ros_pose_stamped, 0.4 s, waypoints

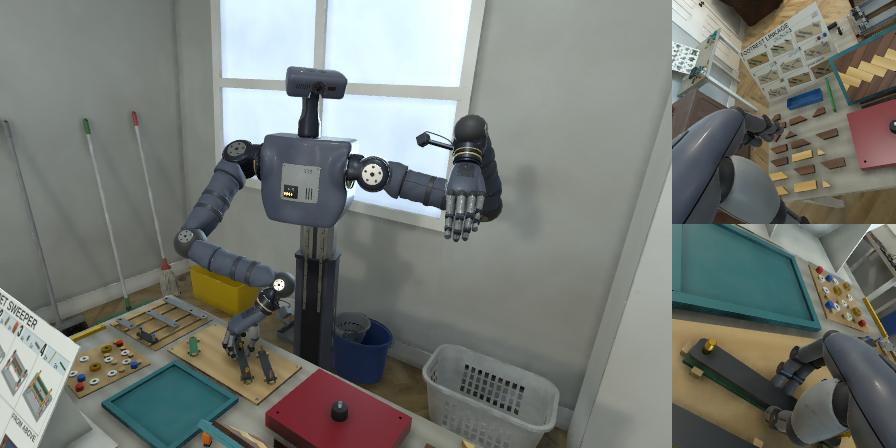R 421 -45 30, 4 -5 -100, 61 -79 7, 17, tips 15 31 124, 23 63 125, 6 63 125, -10 42 56, -22 42 51. L 409 453 470, 0 0 -100, -100 0 0, 96, tips 15 12 123, 21 -106 124, 4 -106 125, -13 -107 122, -28 -104 102. Base. Camera 1260 415 718, -92 -24 -30, -27 96 6
right_pose: {position: {x: 0.4211, y: -0.0455, z: 0.0299}, orientation: {x: 0.946, y: 0.323, z: 0.009, w: 0.032}}
right_gripper: {position: 0.0174}
right_thumb: {thumb_x: 0.0148, thumb_y: 0.0307, thumb_z: 0.1244}
right_index: {index_x: 0.0234, index_y: 0.0632, index_z: 0.1251}
right_middle: {middle_x: 0.0062, middle_y: 0.0630, middle_z: 0.1253}
right_ring: {ring_x: -0.0105, ring_y: 0.0424, ring_z: 0.0559}
right_little: {little_x: -0.0221, little_y: 0.0415, little_z: 0.0508}
left_pose: {position: {x: 0.4085, y: 0.4534, z: 0.4704}, orientation: {x: 0.707, y: -0.707, z: 0.000, w: 0.000}}
left_gripper: {position: 0.0960}
left_thumb: {thumb_x: 0.0150, thumb_y: 0.0120, thumb_z: 0.1231}
left_index: {index_x: 0.0211, index_y: -0.1057, index_z: 0.1242}
left_middle: {middle_x: 0.0040, middle_y: -0.1062, middle_z: 0.1253}
left_ring: {ring_x: -0.0126, ring_y: -0.1069, ring_z: 0.1215}
left_little: {little_x: -0.0282, little_y: -0.1044, little_z: 0.1022}
base: {forward: 0.0000, left: 0.0000, turn_left: 0.000}

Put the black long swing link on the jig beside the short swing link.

right_pose: {position: {x: 0.4195, y: -0.0432, z: 0.0270}, orientation: {x: 0.944, y: 0.325, z: 0.015, w: 0.058}}
right_gripper: {position: 0.0024}
right_thumb: {thumb_x: 0.0158, thumb_y: 0.0436, thumb_z: 0.1206}
right_index: {index_x: 0.0226, index_y: 0.0574, index_z: 0.1234}
right_middle: {middle_x: 0.0061, middle_y: 0.0564, middle_z: 0.1228}
right_ring: {ring_x: -0.0102, ring_y: 0.0422, ring_z: 0.0561}
right_little: {little_x: -0.0216, little_y: 0.0416, little_z: 0.0511}
left_pose: {position: {x: 0.4083, y: 0.4539, z: 0.4703}, orientation: {x: 0.707, y: -0.707, z: 0.000, w: 0.000}}
